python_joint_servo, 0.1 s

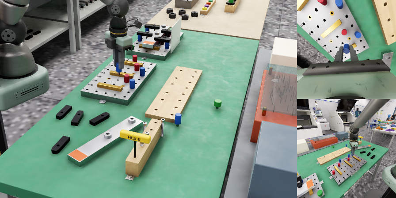R joints 40 16 -16 124 7 41 -51, 276 -327 934, 0 0 -100, -17 -98 0, 20. Torso joints 500. Base. Camera -694 -1235 1547, 68 53 -50, 63 -78 3
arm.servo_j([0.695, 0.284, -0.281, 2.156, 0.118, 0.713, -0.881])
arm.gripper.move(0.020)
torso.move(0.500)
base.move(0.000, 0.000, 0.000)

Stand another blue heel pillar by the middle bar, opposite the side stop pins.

arm.servo_j([0.605, 0.193, -0.270, 2.282, 0.084, 0.678, -0.762])
arm.gripper.move(0.000)
